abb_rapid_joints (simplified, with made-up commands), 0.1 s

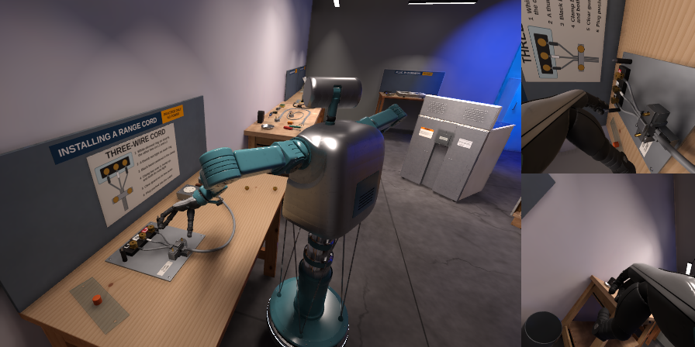R joints 43 109 -93 122 -71 -45 164, 376 -498 132, 65 2 -76, 76 -16 64, 18, tips 17 23 106, 17 70 108, 6 44 75. L joints 37 106 -71 133 19 -81 75, 264 594 113, -30 60 -74, -86 -50 -5, 96, tips 16 12 123, 24 -106 124, 6 -105 125. Torso joints 347. Base. Camera -474 868 723, 65 -61 -45, -67 -74 4
T_ROB_R: MoveAbsJ [42.8,108.7,-92.7,121.8,-70.6,-45.3,164.2], v10, fine, tool0;
T_ROB_R: g_MoveTo 18.5;
T_ROB_R: Set_thumb [16.7,23.3,106.2];
T_ROB_R: Set_index [16.8,70.0,107.8];
T_ROB_R: Set_middle [6.4,43.6,74.5];
T_ROB_L: MoveAbsJ [37.3,105.5,-71.3,132.5,18.7,-81.0,75.1], v10, fine, tool0;
T_ROB_L: g_MoveTo 96.0;
T_ROB_L: Set_thumb [15.6,11.6,123.2];
T_ROB_L: Set_index [23.8,-105.9,124.2];
T_ROB_L: Set_middle [6.3,-105.3,125.3];
Set_torso [346.5];
Set_base [0.0,0.0,0.0];

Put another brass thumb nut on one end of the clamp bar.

T_ROB_R: Set_thumb [16.7,23.5,106.1];
T_ROB_R: Set_index [16.7,69.9,107.8];
T_ROB_R: Set_middle [6.4,43.7,74.6];
T_ROB_L: MoveAbsJ [37.5,105.0,-70.7,132.1,19.1,-81.0,74.6], v30, fine, tool0;
T_ROB_L: Set_thumb [15.6,6.8,123.6];
T_ROB_L: Set_index [23.9,-103.2,124.7];
T_ROB_L: Set_middle [6.3,-103.2,125.3];
Set_base [0.0,0.1,0.0];
